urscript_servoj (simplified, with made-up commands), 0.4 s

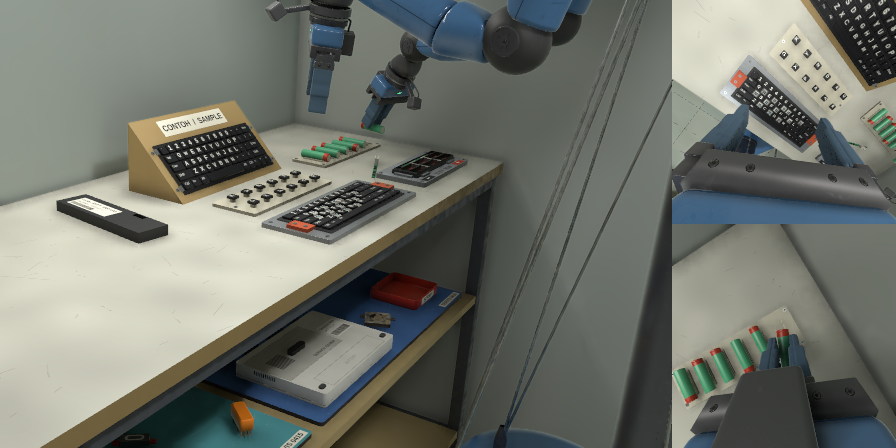R joints 18 11 70 -5 -50 10, 579 -395 65, 47 -22 -85, -45 -89 -1, 17. L joints -11 9 103 1 -106 -143, 502 132 205, 12 -4 -99, 43 -90 9, 94. Torso joints 845. Base. Camera -15 1369 443, 33 -89 -32, -93 -37 7
right: servoj([0.3190, 0.1922, 1.2280, -0.0840, -0.8743, 0.1828])
right: rq_move(209)
left: servoj([-0.1875, 0.1656, 1.8034, 0.0173, -1.8465, -2.4958])
left: rq_move(0)
set_torso([0.845])
set_base([0.000, 0.000, 0.0000])

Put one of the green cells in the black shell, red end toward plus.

right: servoj([0.2426, 0.0785, 1.4217, -0.2813, -1.0378, 0.6125])
right: rq_move(222)
set_base([0.000, 0.000, 0.0001])
